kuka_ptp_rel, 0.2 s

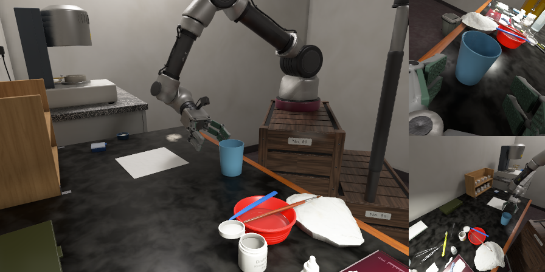R joints -37 51 102 66 72 22, 513 340 81, -69 57 -45, 60 80 8, 91. Camera 287 1145 376, 29 -90 -31, -96 -29 -3

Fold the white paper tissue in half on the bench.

PTP_REL {A1 -1.77, A2 -0.40, A3 -5.62, A4 -9.32, A5 -0.82, A6 -0.96}
GRIP(87.1)
